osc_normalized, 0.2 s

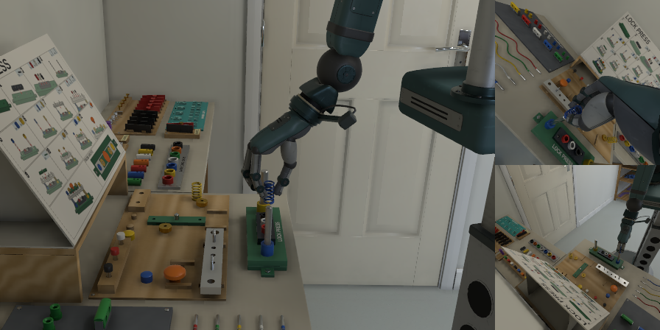R 95 452 149, 0 0 -100, 12 99 0, 12, tips 16 34 124, 24 60 125, 6 61 125. Base. Camera -768 759 558, 89 -27 -37, -28 -96 3

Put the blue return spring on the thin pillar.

[0.000, -0.005, -0.039, 0.000, 0.000, 0.000, 1.00, 0.000, 0.000, 0.000, 0.000, 0.000, 0.000, 0.000, 0.000, 0.000, 0.000, 0.000, 0.000]
